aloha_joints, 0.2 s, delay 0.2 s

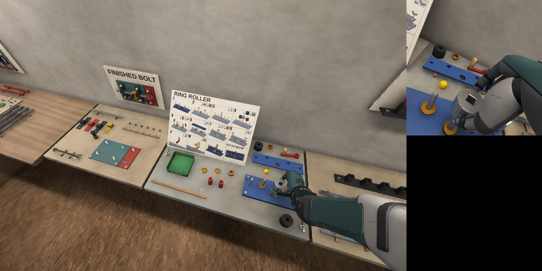R joints -49 26 130 -24 20, 382 408 112, -1 30 -95, 83 54 16, 24, tips 15 20 124, 15 73 125, 6 45 63. Torso joints 625. Base. Head 66 49. Camera -28 244 773, 27 60 -76, 91 -41 0
[-0.853, 0.455, 2.262, -0.414, 0.347, 0.25, 0.015, 0.020, 0.124, 0.015, 0.073, 0.125, 0.006, 0.045, 0.063, 0.625, 0.000, 0.000, 0.000, 1.150, 0.856]

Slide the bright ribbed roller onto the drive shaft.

[-0.853, 0.529, 2.255, -0.483, 0.346, 0.09, 0.017, 0.039, 0.120, 0.016, 0.056, 0.121, 0.006, 0.045, 0.064, 0.625, 0.000, 0.000, 0.000, 1.148, 0.856]
